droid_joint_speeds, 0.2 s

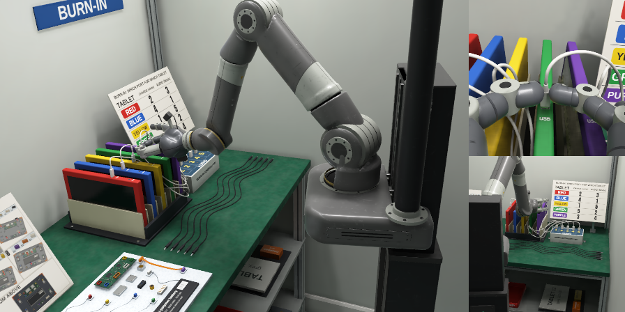R joints 27 37 2 124 5 -70 111, 712 -247 239, 95 -22 -21, -22 -97 2, 4, tips 0 -15 159, 30 94 176, 0 12 160, -30 95 177. Torso joints 784. Base. Camera 108 1139 854, 19 -89 -41, -98 -18 -6

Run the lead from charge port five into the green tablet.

[0.01, 0.04, 0.00, 0.00, 0.01, -0.04, 0.00, 1.00, 0.000, 0.000, 0.000, 0.000, 0.000, 0.000, 0.000, 0.000, 0.000, 0.000, 0.000, 0.000, 0.000, 0.000, 0.000, 0.00]
